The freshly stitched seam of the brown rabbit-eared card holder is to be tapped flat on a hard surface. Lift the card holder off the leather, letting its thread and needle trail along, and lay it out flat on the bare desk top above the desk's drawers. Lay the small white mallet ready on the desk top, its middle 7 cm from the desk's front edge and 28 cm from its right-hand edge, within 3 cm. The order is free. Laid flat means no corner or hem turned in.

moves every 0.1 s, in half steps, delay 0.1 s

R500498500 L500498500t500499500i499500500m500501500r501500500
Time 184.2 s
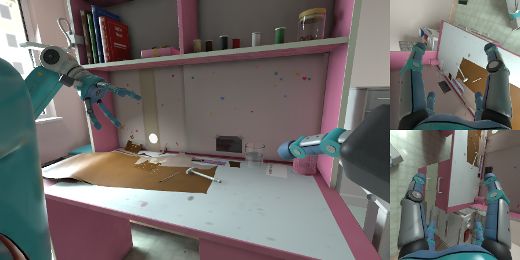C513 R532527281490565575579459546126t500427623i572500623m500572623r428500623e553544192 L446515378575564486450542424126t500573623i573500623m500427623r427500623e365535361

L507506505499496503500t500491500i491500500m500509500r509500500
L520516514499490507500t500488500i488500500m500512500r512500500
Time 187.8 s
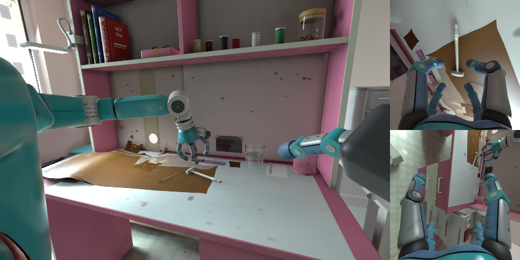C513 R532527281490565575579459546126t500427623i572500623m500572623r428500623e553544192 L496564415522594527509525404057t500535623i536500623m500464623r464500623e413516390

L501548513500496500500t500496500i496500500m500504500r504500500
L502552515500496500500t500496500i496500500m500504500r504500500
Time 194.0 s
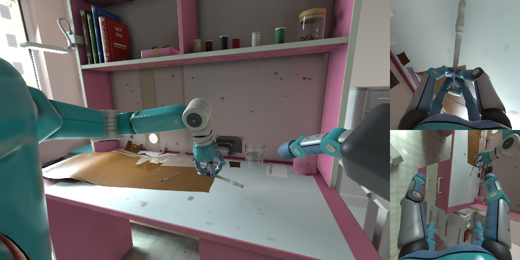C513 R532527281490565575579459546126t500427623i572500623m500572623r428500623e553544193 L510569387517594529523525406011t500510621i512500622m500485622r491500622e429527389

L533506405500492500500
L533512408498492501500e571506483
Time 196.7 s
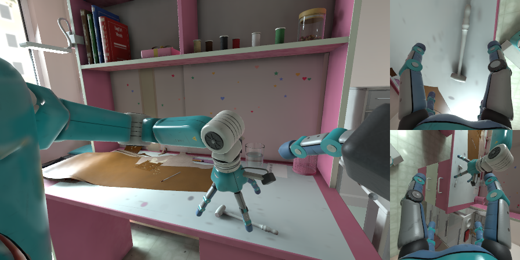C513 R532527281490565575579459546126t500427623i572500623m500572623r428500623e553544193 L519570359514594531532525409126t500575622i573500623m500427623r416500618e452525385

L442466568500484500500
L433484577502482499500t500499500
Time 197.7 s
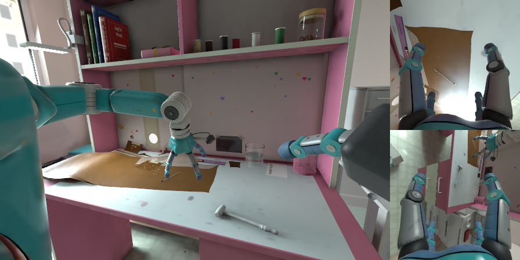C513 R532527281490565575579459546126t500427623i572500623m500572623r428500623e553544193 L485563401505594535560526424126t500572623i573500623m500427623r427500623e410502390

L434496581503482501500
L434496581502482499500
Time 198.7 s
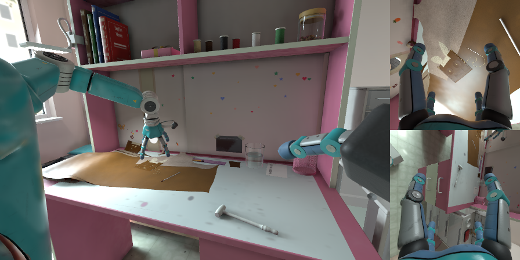C513 R532527281490565575579459546126t500427623i572500623m500572623r428500623e553544193 L449562444493593536582526449126t500572623i573500623m500427623r427500623e399487385

L462496547503490501500
L471496535503492501500
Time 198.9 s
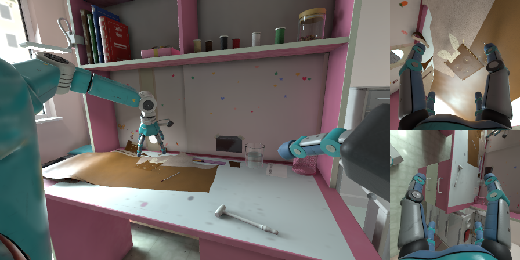C513 R532527281490565575579459546126t500427623i572500623m500572623r428500623e553544193 L444562451491593536585526453126t500572623i573500623m500427623r427500623e399488385

L483498519
hold
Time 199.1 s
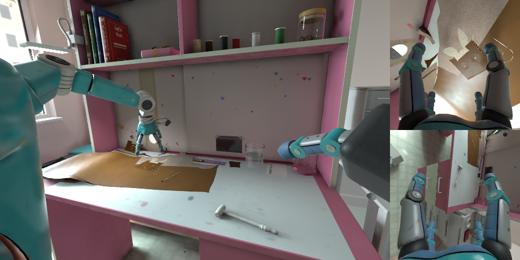C513 R532527281490565575579459546126t500427623i572500623m500572623r428500623e553544193 L442562454490593536586527456126t500572623i573500623m500427623r427500623e399489385

hold
hold
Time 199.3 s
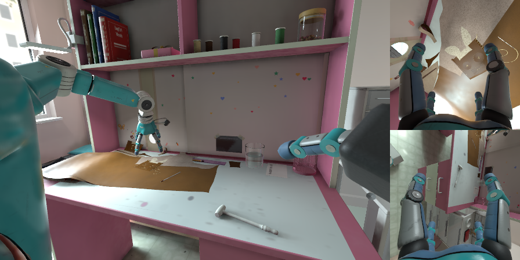C513 R532527281490565575579459546126t500427623i572500623m500572623r428500623e553544193 L441562454490593536586527456126t500572623i573500623m500427623r427500623e399489385

L494512506
L486530512
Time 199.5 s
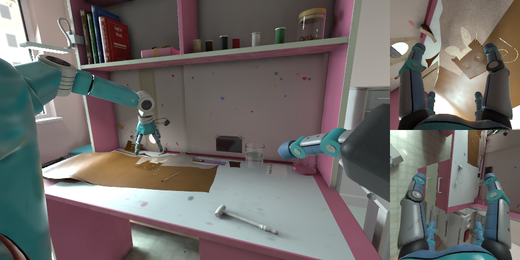C513 R532527281490565575579459546126t500427623i572500623m500572623r428500623e553544193 L441563455490593536586527456126t500572623i573500623m500427623r427500623e399490386

L482542517500498500500
L480546518
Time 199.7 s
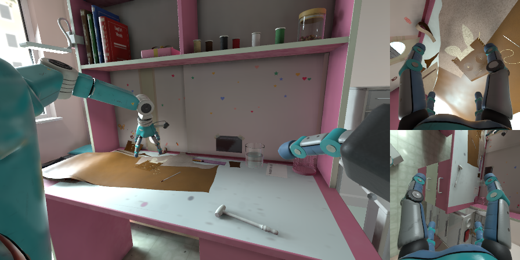C513 R532527281490565575579459546126t500427623i572500623m500572623r428500623e553544193 L440566456490593536586527456126t500572623i573500623m500427623r427500623e399491386

L484540516
L488534511500500500500
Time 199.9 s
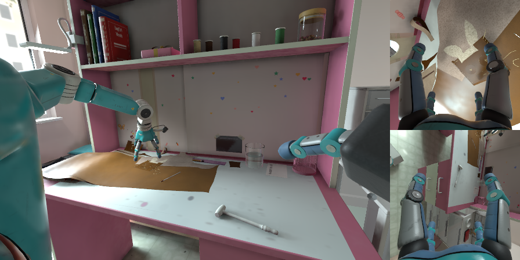C513 R532527281490565575579459546126t500427623i572500623m500572623r428500623e553544193 L437572459490593536586527456126t500572623i573500623m500427623r427500623e400496387

L492528507
L496524505
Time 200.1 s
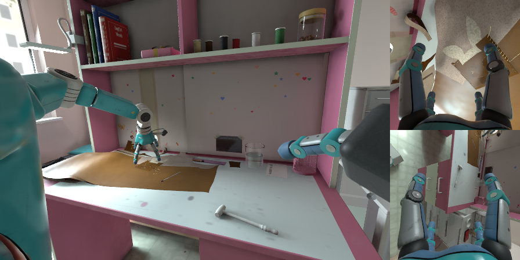C513 R532527281490565575579459546126t500427623i572500623m500572623r428500623e553544193 L436576459489593536586527456126t500572623i573500623m500427623r427500623e401499388

L498522504
L498518504
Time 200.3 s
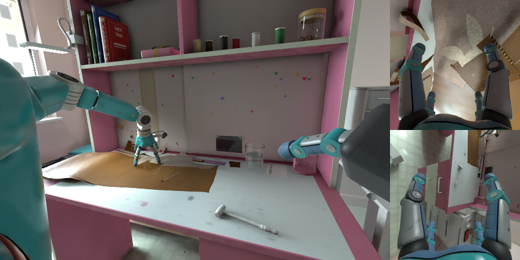C513 R532527281490565575579459546126t500427623i572500623m500572623r428500623e553544193 L436579460490593536586527456126t500573623i573500623m500427623r427500623e401501388

L498510501
L498510501
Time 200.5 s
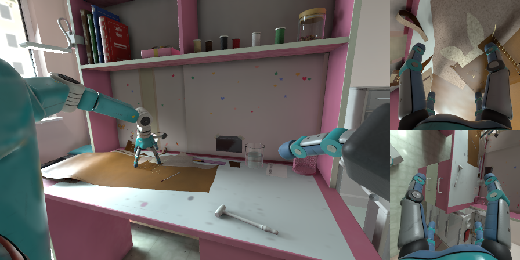C513 R532527281490565575579459546126t500427623i572500623m500572623r428500623e553544193 L436579460490593536586526456126t500573623i573500623m500427623r427500623e401501388

hold
hold
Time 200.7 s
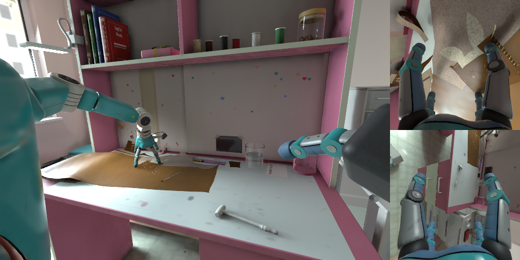C513 R532527281490565575579459546126t500427623i572500623m500572623r428500623e553544193 L436579460491593536586525456126t500573623i573500623m500427623r427500623e401501388

L500510496501498502500t500495500i495500500m500504500r505500500
L501510493t500487500i487500500m500512500r513500500
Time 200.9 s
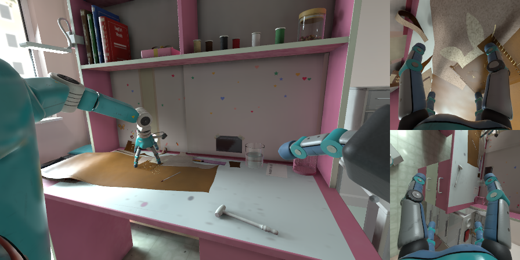C513 R532527281490565575579459546126t500427623i572500623m500572623r428500623e553544193 L436579460491593535586525456126t500573623i573500623m500427623r427500623e401501388

L501510490i487500500
L500510488t500487501i488500500m500510499r514500501
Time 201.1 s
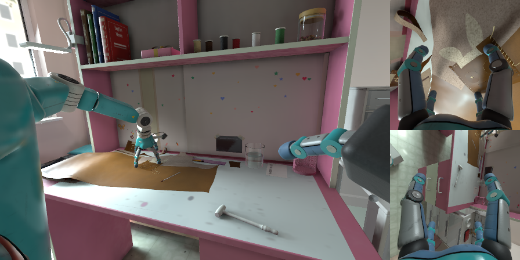C513 R532527281490565575579459546126t500427623i572500623m500572623r428500623e553544193 L437579459491593535586525456116t500567622i562500623m500437624r434500622e401501388

L499510489t500490501i488500500m500510499r514500501
L499512489t500491501i488500500m500511500r514500501
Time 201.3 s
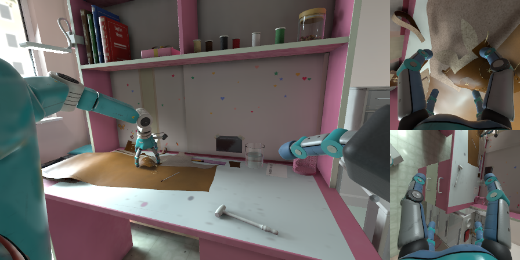C513 R532527281490565575579459546126t500427623i572500623m500572623r428500623e553544193 L437579458491593536587525457106t500562622i556500623m500442623r439500623e401500388

L499512489t500492501i488500500m500512500r514500501
L498512488t500493500i488500500m500512500r513500500
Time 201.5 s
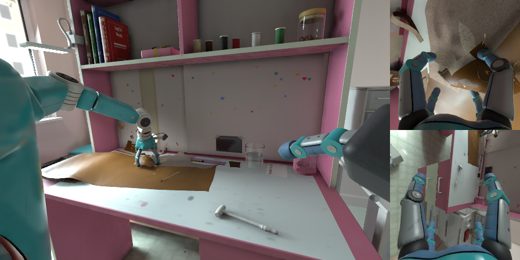C513 R532527281490565575579459546126t500427623i572500623m500572623r428500623e553544193 L438580458491593536587525457098t500558623i551500623m500447623r445500623e400500388

L498512488t500492500i488500500m500512500r512500500
L498512488t500491500i488500500m500512500r512500500
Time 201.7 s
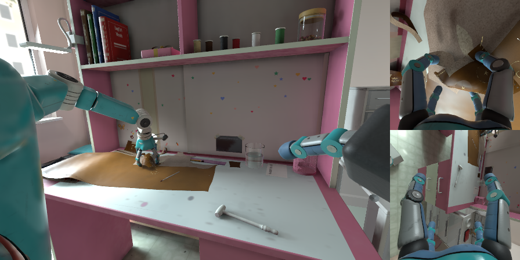C513 R532527281490565575579459546126t500427623i572500623m500572623r428500623e553544193 L438580457491593536587525457087t500554623i544500623m500454623r453500623e400500388

L496512489t500491501i488500500m500512500r512500500
L495512487t500490501i488500500m500512500r512500500
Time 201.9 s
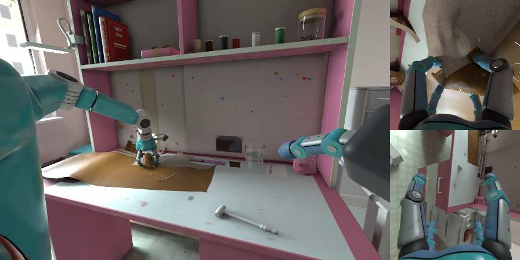C513 R532527281490565575579459546126t500427623i572500623m500572623r428500623e553544193 L439580455491593536587525457072t500548622i536500623m500462623r460500623e400499387

L495512487t500490501i488500500m500512500r512500500
L495514487t500488500i488500500m500512500r512500500
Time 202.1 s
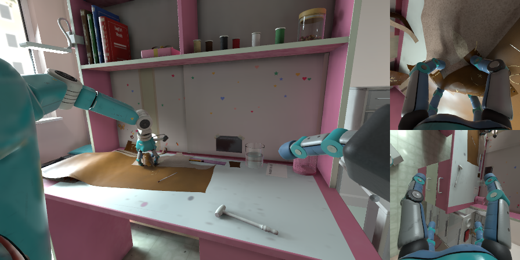C513 R532527281490565575579459546126t500427623i572500623m500572623r428500623e553544193 L439581454491593536587525457060t500542623i529500623m500469623r467500623e400499387

L496514489t500488500i488500500m500512500r512500500
L496514489t500489501i494500500m500511500r513500500
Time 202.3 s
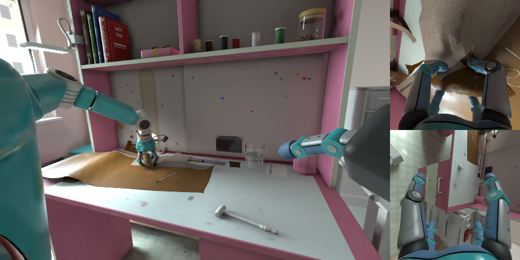C513 R532527281490565575579459546126t500427623i572500623m500572623r428500623e553544193 L439581453491593536587525457046t500534623i523500624m500475624r473500624e399499387

Lt500489501i494500500m500506500r506500500
L493510495t500489501m500505500r506500500
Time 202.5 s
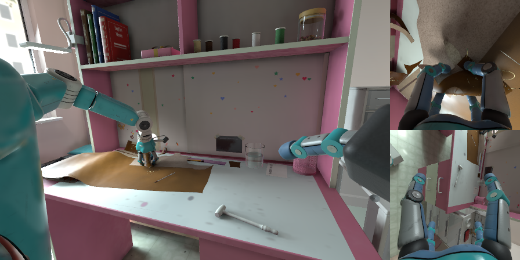C513 R532527281490565575579459546126t500427623i572500623m500572623r428500623e553544193 L439581453491593536587525457036t500529623i520500624m500479624r478500624e399498387

Lt500489500r504500499
Lt500489495i480500490m500521490r521500490
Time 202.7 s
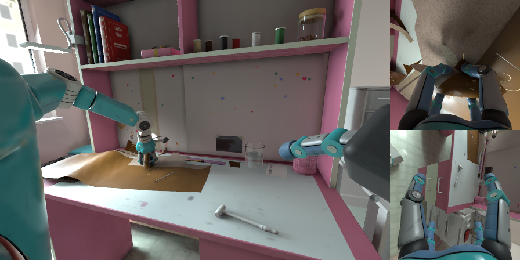C513 R532527281490565575579459546126t500427623i572500623m500572623r428500623e553544193 L439582452491593536587525457025t500521623i518500624m500482624r481500624e399498387

Lt500479487i465500475m500536475r536500476
Lt500479486i464500472m500536472r536500473
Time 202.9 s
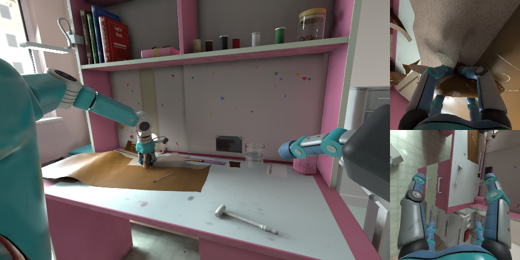C513 R532527281490565575579459546126t500427623i572500623m500572623r428500623e553544193 L439583452490593536586526457008t500513619i508500619m500492620r494500618e399499387

Lt500488493i476500483m500524483r520500486
Lt500492496i479500487m500521487r516500490
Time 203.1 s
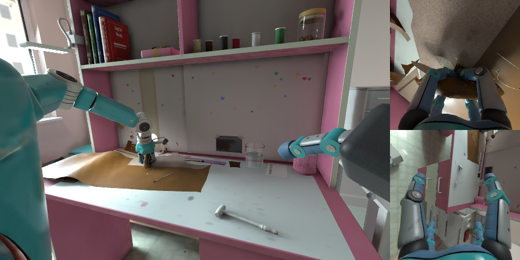C513 R532527281490565575579459546126t500427623i572500623m500572623r428500623e553544193 L438583452490593536586526457006t500512619i508500619m500492619r495500617e399499387

Lt500495497i483500490m500518490r513500493
Lt500496498i485500492m500515492r510500495
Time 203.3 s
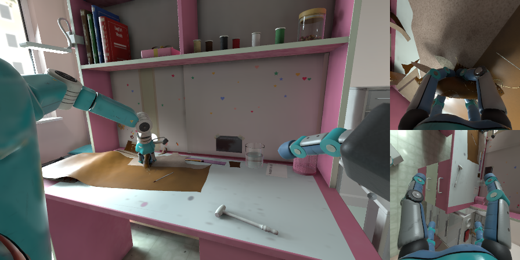C513 R532527281490565575579459546126t500427623i572500623m500572623r428500623e553544193 L438583452490593536586526457007t500513619i508500620m500492620r495500619e399499387

Lt500498499i488500494m500512494r508500496
Lt500500501i491500496m500509496r504500498
